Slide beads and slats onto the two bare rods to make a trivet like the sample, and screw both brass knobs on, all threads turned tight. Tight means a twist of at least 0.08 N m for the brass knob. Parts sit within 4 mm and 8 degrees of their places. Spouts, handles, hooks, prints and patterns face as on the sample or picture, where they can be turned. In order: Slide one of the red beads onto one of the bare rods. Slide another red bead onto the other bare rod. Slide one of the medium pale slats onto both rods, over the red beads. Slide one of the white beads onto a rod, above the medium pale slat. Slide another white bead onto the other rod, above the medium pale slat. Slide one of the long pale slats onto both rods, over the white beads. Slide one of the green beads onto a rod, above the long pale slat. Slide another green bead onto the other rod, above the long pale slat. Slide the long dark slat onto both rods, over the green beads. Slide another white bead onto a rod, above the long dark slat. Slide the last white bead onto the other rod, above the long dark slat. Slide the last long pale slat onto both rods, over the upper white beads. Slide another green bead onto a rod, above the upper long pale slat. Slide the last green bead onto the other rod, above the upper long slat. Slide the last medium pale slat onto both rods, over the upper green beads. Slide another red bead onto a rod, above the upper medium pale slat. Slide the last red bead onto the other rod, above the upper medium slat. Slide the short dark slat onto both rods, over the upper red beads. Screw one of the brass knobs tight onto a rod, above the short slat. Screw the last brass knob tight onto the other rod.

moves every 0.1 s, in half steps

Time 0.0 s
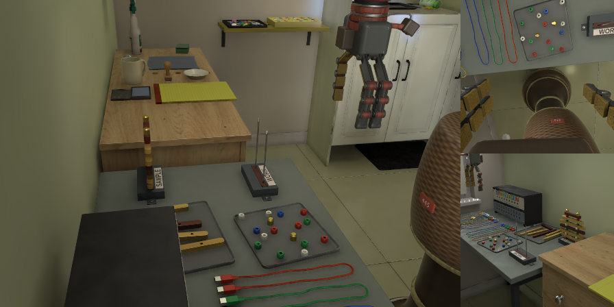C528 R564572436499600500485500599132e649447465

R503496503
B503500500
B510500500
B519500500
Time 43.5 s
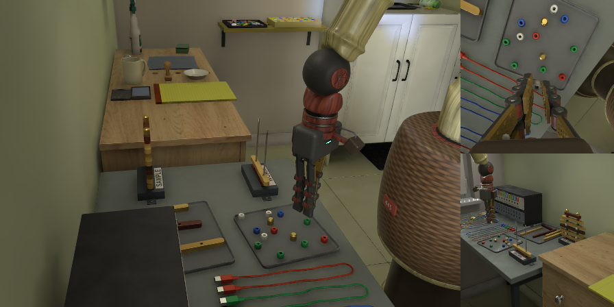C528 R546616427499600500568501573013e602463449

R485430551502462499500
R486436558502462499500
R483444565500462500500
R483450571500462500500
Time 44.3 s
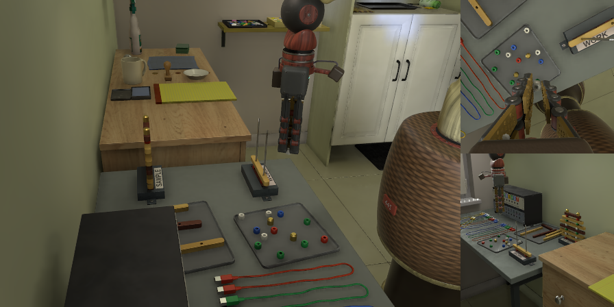C528 R538596455500600499519501598013e612454465

R479474582501462502500
R480474583502462499500
R480474583502462499500
R477474583503464500500
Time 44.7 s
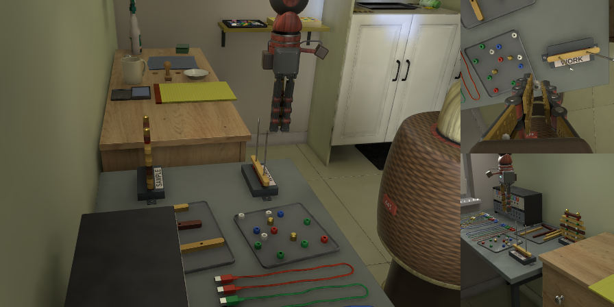C528 R533591472500600499491501600013e612453471

R477480583501470502500
R480488580501480502500
R486504555
R495516525503498500500
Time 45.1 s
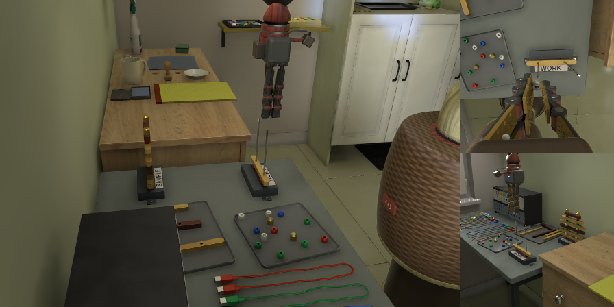C528 R530591486500600499479501598013e609453476

R499514506
hold
R503496497500500500500
hold
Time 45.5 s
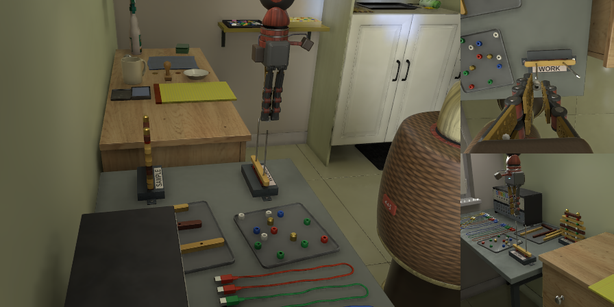C528 R529592486500600500479500598013e608454476

R503498500
R501508502
R502518499
R502522499
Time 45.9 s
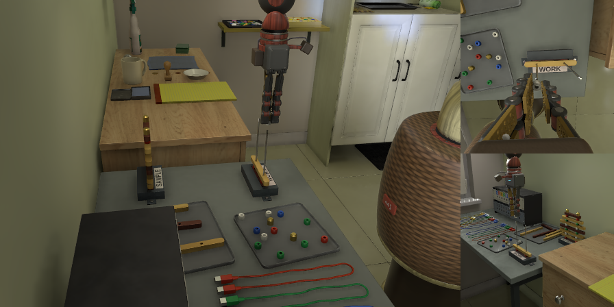C528 R529594486500600500479500598013e606455476

R503522500
R503520500
R503518500
R503524500
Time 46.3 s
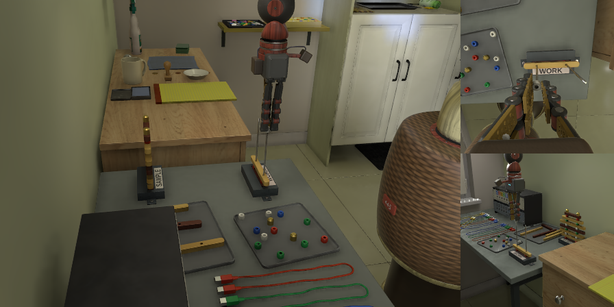C528 R529600486500600500479500598013e604457477

R503536500
R503558500
R502574499
R503586500
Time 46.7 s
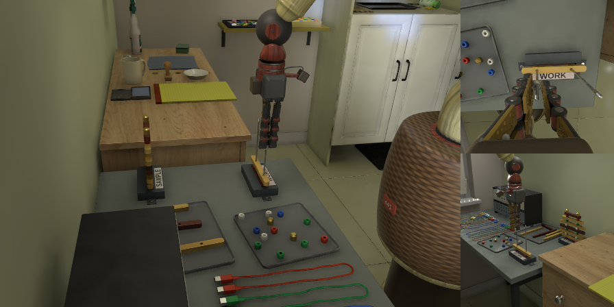C528 R529611486500600500479500598013e596462478

R503586500
R503574500
R503558500
R503538500
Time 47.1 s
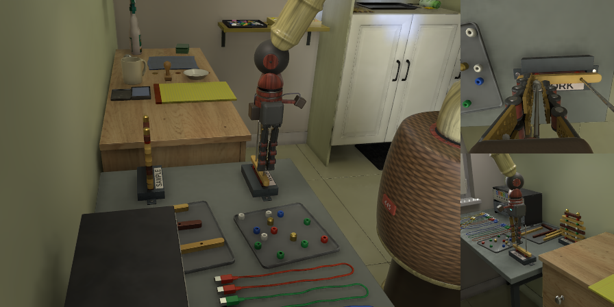C528 R529629486500600500479500598013e586471479

R503522500500500500513
R502506499
hold
hold
